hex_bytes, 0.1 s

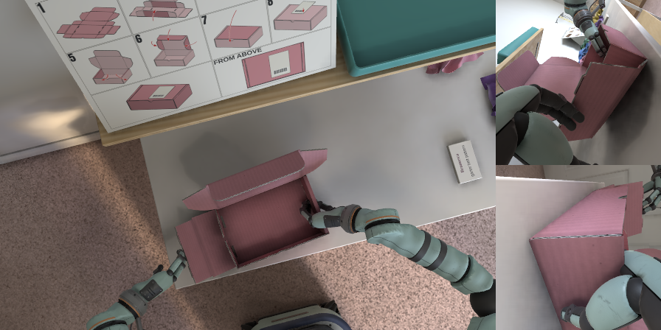R 160 1164 13, -23 82 52, -94 -4 -34, 3, tips 12 32 103, 17 47 105, 4 48 104. L -178 1103 -122, 12 85 51, -80 38 -46, 52, tips 12 -7 104, 18 -71 106, 3 -72 105. Base. Camera 1184, 0 100 9, 100 0 0

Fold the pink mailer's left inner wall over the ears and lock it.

800800800800800800FFF80080080080080080080080080082675181583F8007E0589800800800800800800800800800800800800
